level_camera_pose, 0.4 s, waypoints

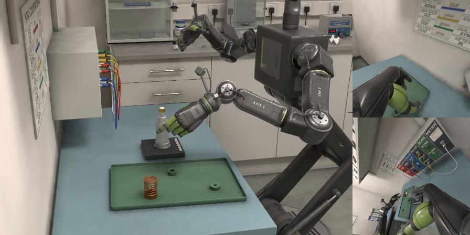R 73 374 1922, 30 6 -95, -92 27 -28, 96, tips 15 -12 123, 21 106 124, 4 106 125, -13 107 122, -28 104 102. L -35 551 1361, -71 62 33, 43 1 90, 37, tips 15 -11 124, 15 -82 126, 6 -44 74, -10 -40 66, -22 -39 59. Base. Camera 1519, 0 36 93, 100 0 0
R518593731530506405408527472096t500500500i500500500m500500500r500500500l500500500 L491638590429562533543501590037t500500500i500500500m500500500r500500500l500500500 B500500500

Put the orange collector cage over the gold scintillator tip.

R518593730530506405408527472096 L491651553423554533540501592036i501499500l501500500
